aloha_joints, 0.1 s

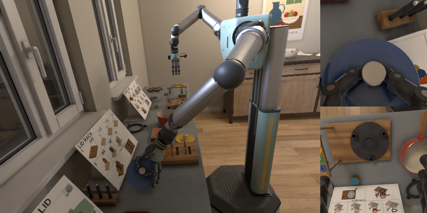R joints -30 128 21 121 -61 20 53, 440 -369 377, 0 0 -100, 0 100 0, 126, tips 0 -75 145, 23 74 147, 0 74 147, -23 74 147. L joints 64 60 -110 83 -12 -33 -100, 618 484 93, 61 23 -76, 77 -40 49, 12, tips 0 19 144, 23 -82 143, 0 -11 146, -23 -82 142. Torso joints 852. Base. Camera 413 1145 686, 12 -92 -37, -99 -8 -11
[1.124, 1.052, -1.920, 1.443, -0.209, -0.568, -1.749, 0.10, 0.000, 0.019, 0.144, 0.023, -0.082, 0.143, 0.000, -0.011, 0.146, -0.023, -0.082, 0.142, -0.527, 2.226, 0.371, 2.112, -1.058, 0.344, 0.927, 1.00, 0.000, -0.075, 0.145, 0.023, 0.074, 0.147, 0.000, 0.074, 0.147, -0.023, 0.074, 0.147, 0.852, 0.000, 0.000, 0.000]

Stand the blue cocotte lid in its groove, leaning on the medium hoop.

[1.117, 1.091, -1.864, 1.474, -0.250, -0.530, -1.622, 0.00, 0.000, 0.002, 0.137, 0.023, -0.078, 0.145, 0.000, 0.017, 0.130, -0.023, -0.078, 0.144, -0.526, 2.225, 0.370, 2.113, -1.058, 0.343, 0.926, 1.00, 0.000, -0.075, 0.145, 0.023, 0.074, 0.147, 0.000, 0.074, 0.147, -0.023, 0.074, 0.147, 0.852, 0.000, 0.000, 0.000]
